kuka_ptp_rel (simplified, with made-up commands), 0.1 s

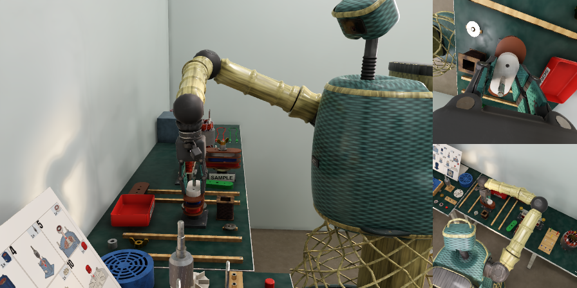R joints 112 15 76 103 113 82 1, 622 129 122, -6 -7 -100, 99 -15 -5, 42. Torso joints 470. Base. Camera 676 1158 534, -11 -96 -27, -99 11 2

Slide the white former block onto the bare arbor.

PTP_REL {A1 0.00, A2 -0.06, A3 0.01, A4 -0.01, A5 0.04, A6 0.01, A7 0.05}
GRIP(52.9)
